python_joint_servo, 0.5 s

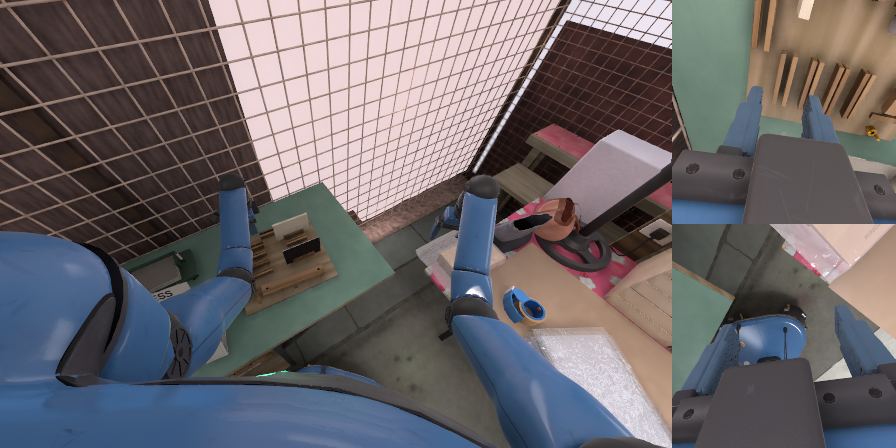R joints 2 33 79 0 -112 -2, 617 -234 226, 0 0 -100, 0 -100 0, 94. L joints 27 27 74 -1 -99 -76, 549 455 150, 3 3 -100, -75 -66 -4, 41. Torso joints 747. Base. Camera 102 18 903, 57 14 -81, 24 -97 0
right.servo_j([0.035, 0.576, 1.374, -0.001, -1.951, -0.035])
right.gripper.move(0.094)
left.servo_j([0.466, 0.475, 1.300, -0.013, -1.736, -1.318])
left.gripper.move(0.041)
torso.move(0.747)
base.move(0.000, 0.000, 0.000)

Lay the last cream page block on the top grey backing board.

left.servo_j([0.272, 0.626, 1.051, 0.002, -1.671, -1.140])
